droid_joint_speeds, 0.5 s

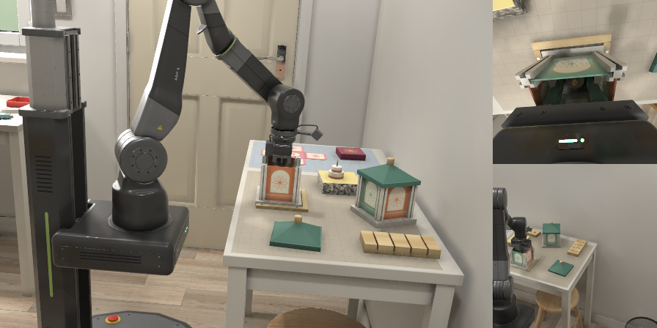R joints -23 23 108 0 50 24, 418 84 49, 0 0 -100, -2 -100 0, 46. Torso joints 307. Base. Camera 377 -1236 517, -4 95 -30, 100 6 6

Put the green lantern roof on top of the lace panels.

[0.05, -0.30, -0.23, -0.02, 0.52, -0.04, 0.62, 0.000, 0.000, 0.000, 0.000]
